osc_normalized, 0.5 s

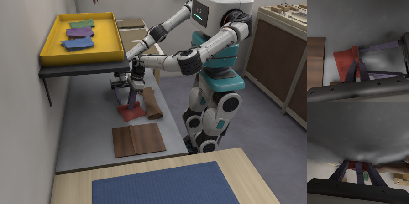R 541 111 19, -9 87 -48, -99 -10 1, 70. L 536 133 18, 24 4 -97, 14 -99 -1, 12. Base. Camera 657 1172 756, -19 -80 -56, -97 22 1

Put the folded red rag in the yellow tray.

[0.000, 0.000, 0.000, 0.000, 0.000, 0.000, -0.09, -0.002, 0.029, -0.002, 0.000, 0.000, 0.000, 0.58, 0.000, 0.000, 0.000]
